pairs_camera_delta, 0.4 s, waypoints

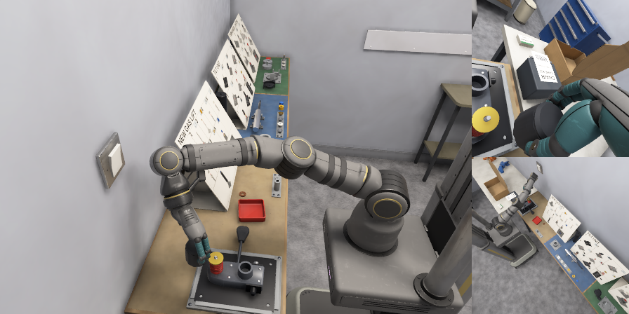R -89 212 766, -1 81 59, 51 52 -69, 47, tips 13 8 105, 20 67 106, 5 68 105. Base. Camera 807, 1 -80 -61

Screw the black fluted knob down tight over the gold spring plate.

position x=+40 y=-10 z=+30 rotation rx=+0.2 ry=-21.4 rz=-16.9 grip=-14 thumb thumb_x=+1 thumb_y=+21 thumb_z=-3 index index_x=-1 index_y=-11 index_z=-1 middle middle_x=+0 middle_y=-10 middle_z=-2 | base forward=+0 left=+0 turn_left=+0.0
